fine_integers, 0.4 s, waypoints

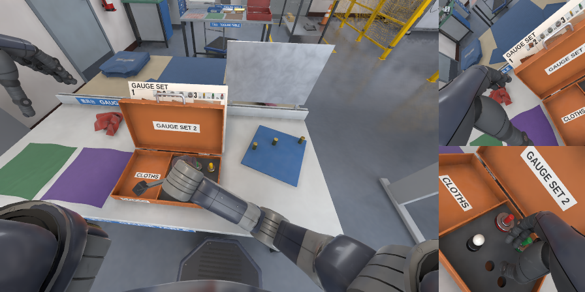R 342 159 98, 0 2 -100, 92 38 1, 30, tips 15 24 125, 24 69 125, 6 69 125, -10 40 66, -21 39 59. L 368 400 413, 0 0 -100, -100 0 0, 96, tips 15 12 123, 21 -106 124, 4 -106 125, -13 -107 122, -28 -104 102. Base. Head 5 52. Camera 107 10 606, 61 5 -79, 9 -100 0
34226,15899,9752,-17389,-26052,-231,2965,1466,2445,12452,2385,6928,12534,586,6892,12487,-970,4030,6613,-2145,3876,5932,36786,39976,41310,22190,-22193,7,9600,1506,1205,12307,2108,-10569,12422,400,-10622,12529,-1251,-10688,12155,-2811,-10438,10221,0,0,0,878,9081

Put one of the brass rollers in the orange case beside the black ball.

40260,1032,10000,-18344,-25486,-32,3012,1457,2444,12370,2388,6921,12536,587,6953,12531,-979,4009,6563,-2124,3879,5942,36775,39923,41338,22203,-22206,2,9600,1506,1205,12307,2108,-10569,12422,400,-10622,12529,-1251,-10688,12155,-2811,-10438,10221,5,1,0,881,9077
